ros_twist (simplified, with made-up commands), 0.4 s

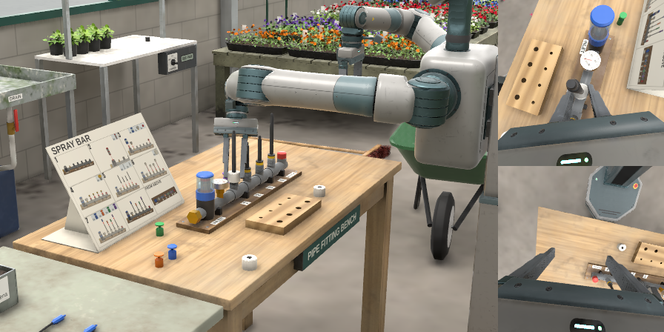R 440 -282 269, 0 0 -100, 0 100 0, 128. L 650 136 99, -15 40 -91, 93 36 1, 36. Base. Camera -354 2110 842, 41 -86 -31, -90 -44 0

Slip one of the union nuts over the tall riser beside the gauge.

right_twist: {linear: {x: 0.000, y: 0.000, z: 0.000}, angular: {x: 0.00, y: 0.00, z: 0.00}}
right_gripper: {position: 0.128}
left_twist: {linear: {x: -0.003, y: 0.001, z: 0.000}, angular: {x: -0.01, y: 0.01, z: -2.12}}
left_gripper: {position: 0.000}
cmd_vel: {linear: {x: 0.000, y: 0.000}, angular: {z: 0.000}}
